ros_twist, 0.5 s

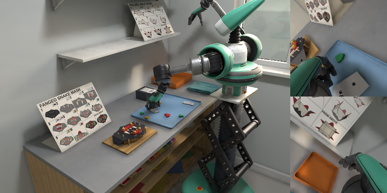R 509 -333 570, 0 0 -100, 99 10 0, 96, tips 15 -12 123, 21 106 124, 4 106 125, -13 107 122, -28 104 102. L 456 240 25, 1 0 -100, -18 -98 0, 29, tips 16 -17 107, 16 -77 108, 6 -44 74, -10 -40 66, -21 -39 60. Base. Camera -637 1414 827, 65 -65 -40, -71 -70 -2

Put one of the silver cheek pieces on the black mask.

right_twist: {linear: {x: 0.000, y: 0.000, z: 0.000}, angular: {x: 0.00, y: 0.00, z: 0.00}}
right_gripper: {position: 0.096}
right_thumb: {thumb_x: 0.000, thumb_y: 0.000, thumb_z: 0.000}
right_index: {index_x: 0.000, index_y: 0.000, index_z: 0.000}
right_middle: {middle_x: 0.000, middle_y: 0.000, middle_z: 0.000}
right_ring: {ring_x: 0.000, ring_y: 0.000, ring_z: 0.000}
right_little: {little_x: 0.000, little_y: 0.000, little_z: 0.000}
left_twist: {linear: {x: -0.006, y: -0.007, z: -0.039}, angular: {x: 0.00, y: 0.00, z: 0.00}}
left_gripper: {position: 0.029}
left_thumb: {thumb_x: 0.000, thumb_y: 0.000, thumb_z: 0.000}
left_index: {index_x: 0.000, index_y: 0.000, index_z: 0.000}
left_middle: {middle_x: 0.000, middle_y: 0.000, middle_z: 0.000}
left_ring: {ring_x: 0.000, ring_y: 0.000, ring_z: 0.000}
left_little: {little_x: 0.000, little_y: 0.000, little_z: 0.000}
cmd_vel: {linear: {x: 0.000, y: 0.000}, angular: {z: 0.000}}
